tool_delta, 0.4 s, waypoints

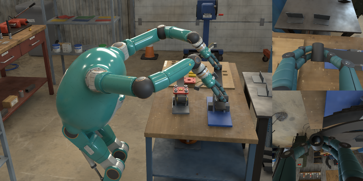R 397 696 1421, 63 77 -11, 16 0 99, 25, tips 0 -24 146, 12 18 147, -12 18 145. L 465 695 1844, 64 77 -9, -16 1 -99, 24, tips 0 22 145, 12 -21 146, -12 -19 146. Base. Camera 886, -1 41 91, 100 4 0

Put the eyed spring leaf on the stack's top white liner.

R501496502500498498485t500527489i500477490m500483493 L496505503500501499486t500476489i500521492m500519492 B500500500
